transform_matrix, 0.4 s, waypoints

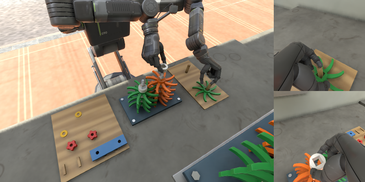R 573 67 225, 38 33 -86, 66 -75 0, 21, tips 15 23 124, 15 71 125, 6 45 63, -10 43 56, -22 41 51. L 664 319 76, 43 -29 -85, -59 -81 -2, 24, tips 15 -14 124, 18 -61 121, 6 -44 74, -10 -40 66, -21 -39 59. Base. Camera 905 -222 626, -54 26 -80, 46 89 -1
right matrix: 0.647 0.663 0.377 0.573 0.573 -0.748 0.334 0.067 0.504 0.000 -0.864 0.225; gripper: 0.021; thumb: 0.015 0.023 0.124; index: 0.015 0.071 0.125; middle: 0.006 0.045 0.063; ring: -0.010 0.043 0.056; little: -0.022 0.041 0.051
left matrix: 0.684 -0.588 0.432 0.664 -0.511 -0.809 -0.292 0.319 0.521 -0.021 -0.853 0.076; gripper: 0.024; thumb: 0.015 -0.014 0.124; index: 0.018 -0.061 0.121; middle: 0.006 -0.044 0.074; ring: -0.010 -0.040 0.066; little: -0.021 -0.039 0.059
base: 0.000 0.000 0.000

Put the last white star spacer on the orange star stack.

right matrix: 0.646 0.664 0.376 0.582 0.573 -0.748 0.334 0.072 0.503 0.000 -0.864 0.223; gripper: 0.005; thumb: 0.017 0.042 0.119; index: 0.018 0.051 0.120; ring: -0.011 0.042 0.056; little: -0.021 0.041 0.052
left matrix: 0.704 -0.587 0.400 0.665 -0.509 -0.809 -0.293 0.325 0.496 0.003 -0.868 0.054; gripper: 0.042; index: 0.013 -0.094 0.124; middle: 0.006 -0.044 0.073; little: -0.022 -0.039 0.059
base: 0.000 0.000 0.001
